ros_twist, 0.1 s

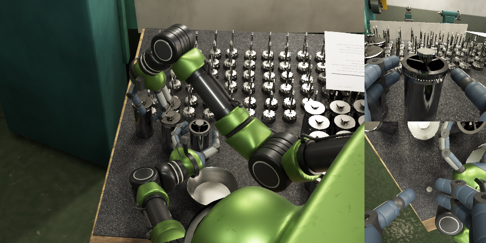R 712 -99 212, 0 0 -100, -91 -42 1, 26, tips 0 -22 146, 12 21 146, -12 21 146. L 663 -221 99, 54 -84 -1, -84 -54 0, 67, tips 0 43 145, 12 -41 147, -12 -41 147. Camera -161 511 1157, 57 -46 -68, -64 -77 -1

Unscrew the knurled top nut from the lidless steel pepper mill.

right_twist: {linear: {x: 0.000, y: 0.000, z: 0.000}, angular: {x: 0.00, y: 0.00, z: 0.00}}
right_gripper: {position: 0.026}
right_thumb: {thumb_x: 0.000, thumb_y: 0.000, thumb_z: 0.000}
right_index: {index_x: 0.000, index_y: 0.000, index_z: 0.000}
right_middle: {middle_x: 0.000, middle_y: 0.000, middle_z: 0.000}
left_twist: {linear: {x: -0.002, y: 0.006, z: 0.006}, angular: {x: 0.00, y: 0.00, z: 0.00}}
left_gripper: {position: 0.066}
left_thumb: {thumb_x: 0.000, thumb_y: -0.027, thumb_z: 0.000}
left_index: {index_x: 0.000, index_y: 0.025, index_z: 0.000}
left_middle: {middle_x: 0.000, middle_y: 0.025, middle_z: 0.000}
